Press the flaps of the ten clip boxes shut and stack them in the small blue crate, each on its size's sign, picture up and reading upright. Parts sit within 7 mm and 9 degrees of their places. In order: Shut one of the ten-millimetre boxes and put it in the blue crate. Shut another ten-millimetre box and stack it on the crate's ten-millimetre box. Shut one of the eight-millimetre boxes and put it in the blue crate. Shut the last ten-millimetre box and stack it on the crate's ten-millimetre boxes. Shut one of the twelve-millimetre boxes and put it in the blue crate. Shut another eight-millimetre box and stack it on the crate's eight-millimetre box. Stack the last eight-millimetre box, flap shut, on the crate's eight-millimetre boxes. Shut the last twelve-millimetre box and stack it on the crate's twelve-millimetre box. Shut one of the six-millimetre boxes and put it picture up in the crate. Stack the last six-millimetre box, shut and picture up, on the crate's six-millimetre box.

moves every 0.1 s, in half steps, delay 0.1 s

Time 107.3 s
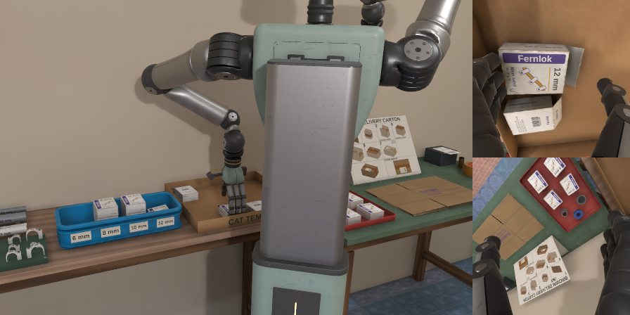C517 R613543645500600501402500520126t500425645i523574647m500574647r477574647e648460577 L492653620495599509463489592118t500569645i523433646m500433646r477433647e433542610

L500488497473500491500
L501494499477500492500
L500498497
hold
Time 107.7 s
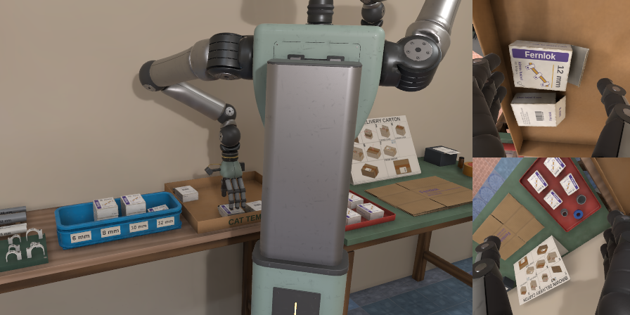C517 R613543645500600501402500520126t500425645i523574647m500574647r477574647e648460577 L492651619501600493463507592118t500569645i523433646m500433646r477433647e432539610

L500498497500500500500
hold
L501498499
L501504499500498500500t500498501i500502501m500501501
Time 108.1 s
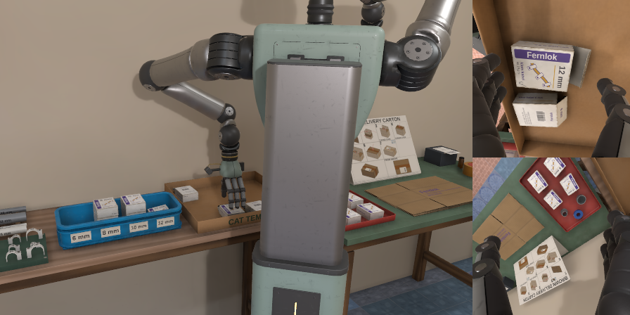C517 R613543645500600501402500520126t500425645i523574647m500574647r477574647e648460577 L492651619502600491463509592118t500569645i523433646m500433646r477433647e432539610

L501512496t500499500m500501500r500501499
L501522493499498499500
L500530494r500501500
L501532496500498500500
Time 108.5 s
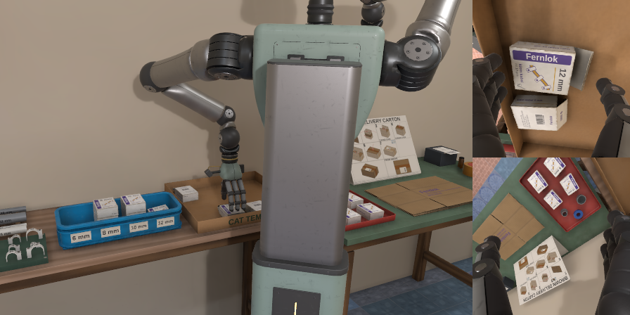C517 R613543645500600501402500520126t500425645i523574647m500574647r477574647e648460577 L492654619502600491462509592116t500568645i523434647m500434647r477434647e432541610

L503528497e511510508
L503520497t500497500i500503500m500504500r500504500
L503506497t500493500i500506500m500507500r500508500
L501498493503500500500t500490500i500509500m500510500r500511500
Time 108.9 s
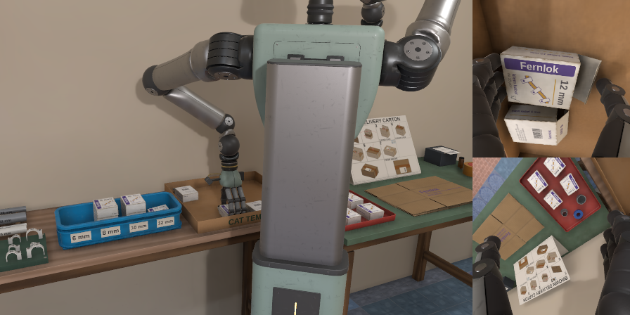C517 R613543645500600501402500520126t500425645i523574647m500574647r477574647e648460577 L492660619502600491461509592114t500567645i523435647m500435646r477435647e434543611

L501494493504500501500t500490500i500511500m500511500r500511500
L501494493506500503500t500504500i500511500m500512500r500499500
L503494494506500503500i500511500m500512500
L503494494506500503500t500503500i500499500m500500501r500501500
